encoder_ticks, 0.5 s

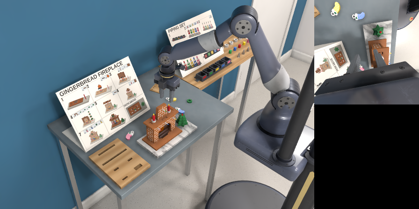R joints -31 41 77 0 62 -68, 491 256 172, 0 -1 -100, -99 -16 0, 42. Torso joints 593. Base. Camera -286 1085 1060, 55 -54 -63, -70 -71 0
1698,2520,2920,2045,2755,1274,42,593,0,0,2048

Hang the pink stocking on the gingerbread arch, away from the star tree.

1641,2736,2635,2046,2822,1299,42,593,0,0,2048
